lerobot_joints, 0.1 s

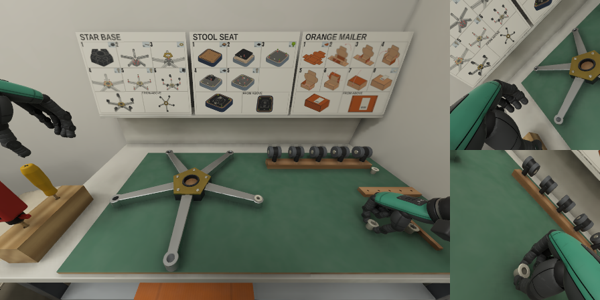R joints 102 109 -99 123 85 -41 0, 434 -409 34, 5 2 -100, 97 26 5, 5, tips 15 31 124, 16 57 125, 6 44 72, -10 40 64, -21 39 58. L joints 135 88 -87 112 96 -86 15, 461 364 283, -1 0 -100, -98 20 1, 62, tips 15 -8 124, 21 -85 126, 4 -85 125, -12 -86 122, -27 -88 109. Torso joints 170. Base. Head 0 20. Camera 193 0 432, 84 0 -54, 0 -100 0
{"right_j1.pos": 101.8, "right_j2.pos": 108.7, "right_j3.pos": -99.4, "right_j4.pos": 123.1, "right_j5.pos": 84.7, "right_j6.pos": -41.4, "right_j7.pos": 0.0, "right_grip.pos": 5, "right_thumb_x.pos": 15.2, "right_thumb_y.pos": 30.9, "right_thumb_z.pos": 124.1, "right_index_x.pos": 15.9, "right_index_y.pos": 57.5, "right_index_z.pos": 125.1, "right_middle_x.pos": 6.2, "right_middle_y.pos": 43.8, "right_middle_z.pos": 72.5, "right_ring_x.pos": -9.8, "right_ring_y.pos": 40.0, "right_ring_z.pos": 64.2, "right_little_x.pos": -21.2, "right_little_y.pos": 39.2, "right_little_z.pos": 57.7, "left_j1.pos": 134.6, "left_j2.pos": 87.5, "left_j3.pos": -87.4, "left_j4.pos": 112.4, "left_j5.pos": 95.7, "left_j6.pos": -85.8, "left_j7.pos": 15.4, "left_grip.pos": 64, "left_thumb_x.pos": 15.1, "left_thumb_y.pos": -8.2, "left_thumb_z.pos": 124.4, "left_index_x.pos": 21.1, "left_index_y.pos": -85.3, "left_index_z.pos": 125.5, "left_middle_x.pos": 3.9, "left_middle_y.pos": -84.9, "left_middle_z.pos": 125.3, "left_ring_x.pos": -12.0, "left_ring_y.pos": -85.5, "left_ring_z.pos": 121.7, "left_little_x.pos": -27.5, "left_little_y.pos": -87.9, "left_little_z.pos": 109.1, "t1.pos": 170.1, "forward.pos": 0.0, "left.pos": 0.0, "turn_left.pos": 0.0, "pan.pos": 0.1, "tilt.pos": 20.2}

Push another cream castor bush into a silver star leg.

{"right_j1.pos": 102.0, "right_j2.pos": 108.8, "right_j3.pos": -99.0, "right_j4.pos": 123.2, "right_j5.pos": 85.0, "right_j6.pos": -41.9, "right_j7.pos": -0.1, "right_grip.pos": 0, "right_thumb_x.pos": 16.1, "right_thumb_y.pos": 42.8, "right_thumb_z.pos": 120.5, "right_index_x.pos": 16.9, "right_index_y.pos": 48.3, "right_index_z.pos": 121.7, "right_middle_x.pos": 6.2, "right_middle_y.pos": 43.8, "right_middle_z.pos": 69.6, "right_ring_x.pos": -9.8, "right_ring_y.pos": 40.0, "right_ring_z.pos": 61.3, "right_little_x.pos": -20.5, "right_little_y.pos": 39.1, "right_little_z.pos": 56.5, "left_j1.pos": 134.6, "left_j2.pos": 87.5, "left_j3.pos": -87.4, "left_j4.pos": 112.4, "left_j5.pos": 95.7, "left_j6.pos": -85.8, "left_j7.pos": 15.4, "left_grip.pos": 64, "left_thumb_x.pos": 14.6, "left_thumb_y.pos": -7.7, "left_thumb_z.pos": 124.4, "left_index_x.pos": 21.1, "left_index_y.pos": -85.0, "left_index_z.pos": 125.6, "left_middle_x.pos": 3.9, "left_middle_y.pos": -84.8, "left_middle_z.pos": 125.3, "left_ring_x.pos": -12.0, "left_ring_y.pos": -85.7, "left_ring_z.pos": 121.7, "left_little_x.pos": -27.4, "left_little_y.pos": -87.2, "left_little_z.pos": 109.2, "t1.pos": 170.1, "forward.pos": 0.0, "left.pos": 0.1, "turn_left.pos": 0.0, "pan.pos": 0.1, "tilt.pos": 20.2}
